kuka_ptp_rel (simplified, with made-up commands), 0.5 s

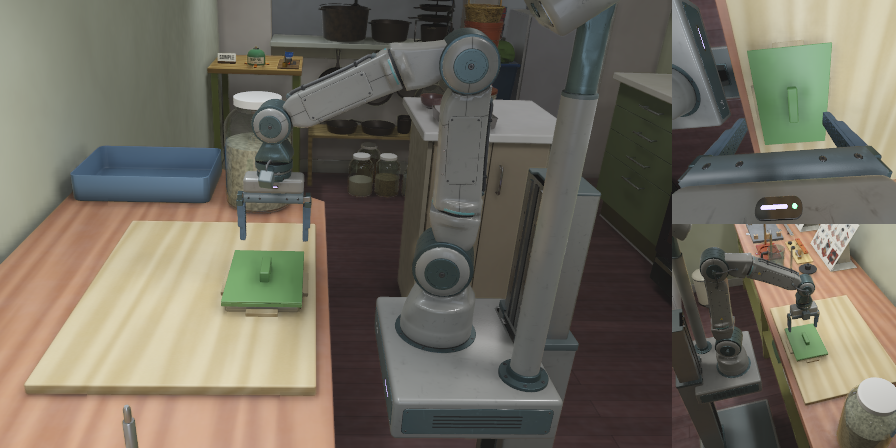R joints 14 -5 8 122 1 63 -96, 391 -30 139, 0 0 -100, 100 0 0, 110. Torso joints 557. Base. Camera 320 1038 649, -4 -91 -41, -100 3 3

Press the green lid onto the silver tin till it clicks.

PTP_REL {A1 -0.02, A2 -3.53, A3 -0.42, A4 0.48, A5 0.42, A6 3.03, A7 -0.57}
GRIP(110.0)
